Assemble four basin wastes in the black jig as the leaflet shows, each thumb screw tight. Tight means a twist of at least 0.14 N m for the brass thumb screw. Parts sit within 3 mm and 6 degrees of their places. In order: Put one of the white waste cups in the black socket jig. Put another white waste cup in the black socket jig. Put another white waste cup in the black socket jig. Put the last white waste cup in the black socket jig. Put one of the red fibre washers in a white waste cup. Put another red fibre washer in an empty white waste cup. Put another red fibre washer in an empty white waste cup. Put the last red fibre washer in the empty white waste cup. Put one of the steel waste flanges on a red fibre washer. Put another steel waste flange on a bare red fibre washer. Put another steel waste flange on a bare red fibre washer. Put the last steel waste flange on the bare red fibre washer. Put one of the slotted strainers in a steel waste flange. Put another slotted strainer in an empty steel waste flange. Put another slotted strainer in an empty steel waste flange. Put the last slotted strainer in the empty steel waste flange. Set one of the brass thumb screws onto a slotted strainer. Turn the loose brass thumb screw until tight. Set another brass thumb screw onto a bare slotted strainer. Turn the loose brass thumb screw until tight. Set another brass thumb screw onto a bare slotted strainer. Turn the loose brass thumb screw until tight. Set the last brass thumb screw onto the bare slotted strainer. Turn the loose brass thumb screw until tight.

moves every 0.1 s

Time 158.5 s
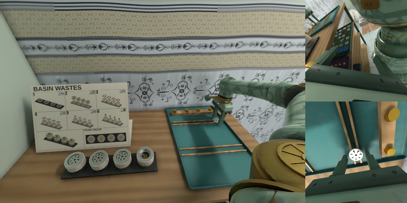C533 R597620384502600497492503600052e606542317 L468629251584545530493563423110e441616166 E457533

hold
hold
R500499499501500500485
hold
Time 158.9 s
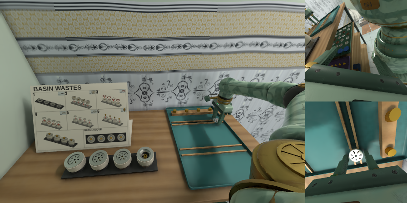C533 R597621384502600498492502600048e606542317 L468629251584545530493563423110e441616166 E457533

R500499500500500500500
hold
hold
hold
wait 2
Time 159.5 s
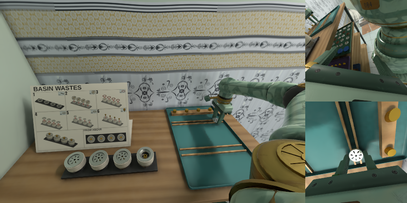C533 R597620384502600498492502600042e605542317 L468629251584545530493563423110e441616166 E457533

R499489499
R496478496
R483474488500499500500
R469476481500498500500e512499487
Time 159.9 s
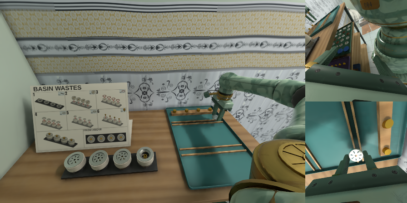C533 R594613382502600499491501600042e608540314 L468629251584545530493563423110e441616166 E457533

R460484476e508499489
R456492473499498501500e504498495
R455497471499497501500e503499496
R455497471499497501500
